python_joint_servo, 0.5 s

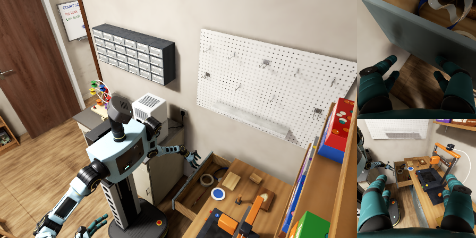R joints -14 62 54 107 -45 94 -142, 361 -352 654, 32 88 -35, 95 -32 8, 112, tips 19 -66 131, 19 66 131, -19 66 131, -19 -66 131. L joints -15 -3 64 72 61 -36 19, 230 571 61, 60 36 -72, 51 -86 0, 74, tips 18 44 131, 19 -46 131, -19 -46 131, -19 46 131. Torso joints 788. Camera 810 -499 1567, -45 62 -64, 81 59 0
right.servo_j([-0.237, 1.086, 0.936, 1.872, -0.778, 1.648, -2.475])
right.gripper.move(0.112)
right.move_thumb(0.019, -0.066, 0.131)
right.move_index(0.019, 0.066, 0.131)
right.move_middle(-0.019, 0.066, 0.131)
right.move_ring(-0.019, -0.066, 0.131)
left.servo_j([-0.254, -0.054, 1.121, 1.262, 1.058, -0.635, 0.327])
left.gripper.move(0.074)
left.move_thumb(0.018, 0.044, 0.131)
left.move_index(0.019, -0.046, 0.131)
left.move_middle(-0.019, -0.046, 0.131)
left.move_ring(-0.019, 0.046, 0.131)
torso.move(0.788)

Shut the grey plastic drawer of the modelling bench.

right.servo_j([-0.237, 1.087, 0.934, 1.871, -0.778, 1.647, -2.476])
left.servo_j([0.004, -0.006, 1.042, 1.093, 0.889, -0.439, 0.417])
left.gripper.move(0.078)
left.move_thumb(0.019, 0.048, 0.131)
left.move_ring(-0.019, 0.047, 0.131)
